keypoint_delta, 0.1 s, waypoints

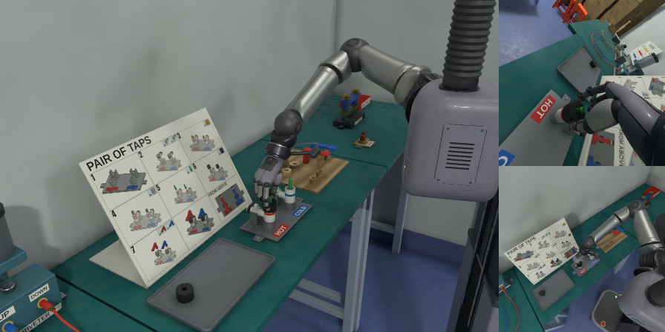R 36 557 943, -1 100 3, -62 2 -79, 16, tips 5 19 105, 22 58 106, 6 38 59, -9 35 53. Base. Camera 639, -1 43 90, 100 3 0

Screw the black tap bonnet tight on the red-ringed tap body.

R500499501491501488508501510t512509498i492492497m500500499r500500500 B500501500
